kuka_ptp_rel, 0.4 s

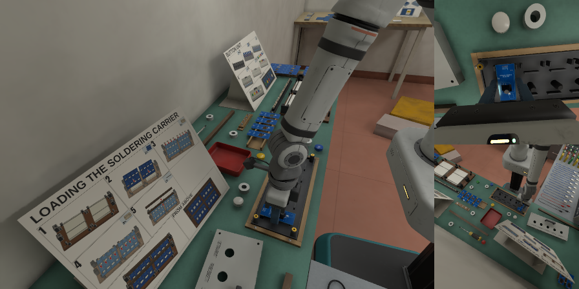R joints -27 41 120 0 18 33, 459 199 824, 0 0 -100, -11 -99 0, 44. Torso joints 539. Base. Camera 451 613 1370, 30 -73 -61, -94 -33 -6

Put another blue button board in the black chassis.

PTP_REL {A1 3.61, A2 -6.45, A3 1.18, A4 0.15, A5 5.25, A6 -3.76}
